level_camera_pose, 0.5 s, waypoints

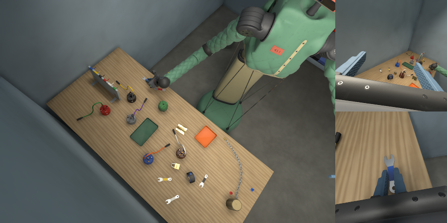R -47 1424 842, -59 67 45, 61 0 80, 13. L 786 844 -1, -100 7 2, 3 6 100, 110. Camera 2239, 7 93 37, 100 -8 0
R488856461441567545561500580013 L696711250400507502503506600110

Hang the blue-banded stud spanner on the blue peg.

R478837462435568534564525572000
